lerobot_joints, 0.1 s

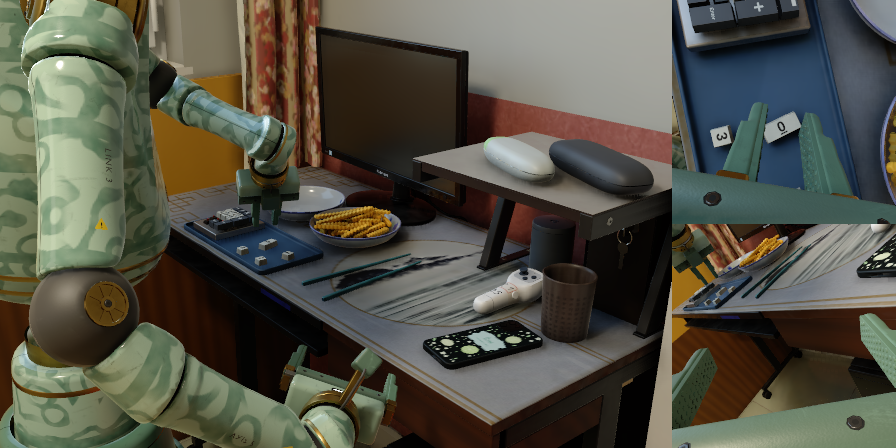R joints -13 37 -13 73 -57 75 -136, 317 -267 48, 50 86 -10, 82 -51 -27, 110. L joints 43 38 -75 102 77 -132 11, 385 283 64, 8 51 -86, 99 -16 0, 26. Torso joints 387. Base. Camera -30 -1086 579, 36 87 -35, 92 -38 -1
{"right_j1.pos": -12.7, "right_j2.pos": 37.1, "right_j3.pos": -12.5, "right_j4.pos": 73.2, "right_j5.pos": -56.9, "right_j6.pos": 74.9, "right_j7.pos": -135.7, "right_grip.pos": 100, "left_j1.pos": 42.9, "left_j2.pos": 38.4, "left_j3.pos": -75.0, "left_j4.pos": 101.9, "left_j5.pos": 77.0, "left_j6.pos": -132.3, "left_j7.pos": 10.6, "left_grip.pos": 24, "t1.pos": 386.6, "forward.pos": 0.0, "left.pos": 0.0, "turn_left.pos": 0.0}

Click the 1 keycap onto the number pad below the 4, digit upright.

{"right_j1.pos": -12.7, "right_j2.pos": 37.1, "right_j3.pos": -12.5, "right_j4.pos": 73.1, "right_j5.pos": -56.9, "right_j6.pos": 75.0, "right_j7.pos": -135.7, "right_grip.pos": 100, "left_j1.pos": 44.7, "left_j2.pos": 32.8, "left_j3.pos": -73.8, "left_j4.pos": 95.4, "left_j5.pos": 85.4, "left_j6.pos": -138.5, "left_j7.pos": 22.3, "left_grip.pos": 24, "t1.pos": 386.6, "forward.pos": 0.0, "left.pos": 0.0, "turn_left.pos": 0.0}
